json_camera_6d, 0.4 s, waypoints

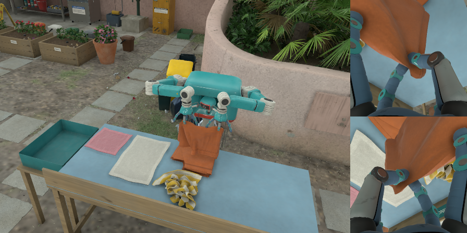R 67 38 1741, -3 85 53, -27 50 -82, 2, tips 0 -8 120, 76 0 122, 0 8 119, -75 0 122. L 276 77 1696, -5 84 54, 22 -52 83, 2, tips 0 7 122, 76 0 121, 0 -8 120, -75 0 122. Base. Camera 2095, 5 -84 -54
{"right": {"position": [0.067, 0.038, 1.741], "rotation": [0.962, 0.168, -0.215, -0.271, 0.499, -0.823], "gripper": 0.002, "thumb": [0.000, -0.008, 0.120], "index": [0.076, 0.000, 0.122], "middle": [0.000, 0.008, 0.119], "ring": [-0.075, 0.000, 0.122]}, "left": {"position": [0.276, 0.077, 1.696], "rotation": [-0.974, -0.160, 0.161, 0.222, -0.516, 0.827], "gripper": 0.002, "thumb": [0.000, 0.007, 0.122], "index": [0.076, 0.000, 0.121], "middle": [0.000, -0.008, 0.120], "ring": [-0.075, 0.000, 0.122]}, "base": [0.000, 0.000, 0.000]}

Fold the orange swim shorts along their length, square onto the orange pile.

{"right": {"position": [0.045, 0.062, 1.703], "rotation": [0.960, 0.172, -0.220, -0.275, 0.444, -0.853], "gripper": 0.000, "thumb": [0.000, 0.009, 0.109], "index": [0.076, 0.000, 0.122], "middle": [0.000, -0.014, 0.102], "ring": [-0.075, 0.000, 0.122]}, "left": {"position": [0.255, 0.101, 1.657], "rotation": [-0.973, -0.160, 0.166, 0.222, -0.462, 0.858], "gripper": 0.000, "thumb": [0.000, -0.012, 0.107], "index": [0.076, 0.000, 0.121], "middle": [0.000, 0.016, 0.101], "ring": [-0.075, 0.000, 0.122]}, "base": [0.000, 0.000, 0.000]}
